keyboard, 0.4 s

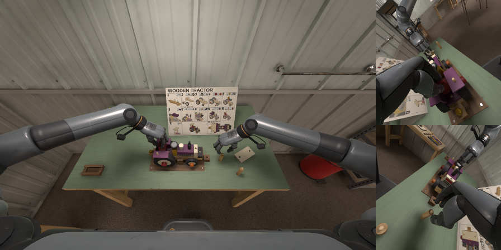R 185 600 333, 0 100 -2, -100 0 -1, 31, tips 17 23 123, 26 71 125, 6 70 124, -13 40 67. L -138 554 339, 4 100 -4, -100 4 5, 2, tips 17 -37 123, 24 -56 125, 6 -56 124, -14 -43 56. Base. Head 0 50. Camera 1528, 0 77 64, 100 0 0

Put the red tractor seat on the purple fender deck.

R> f14 x3 thumb 0 3 0 index 0 -3 0 middle 0 -3 0 L> r1 z4 thumb -4 21 7 index 1 -12 4 middle 0 -11 5
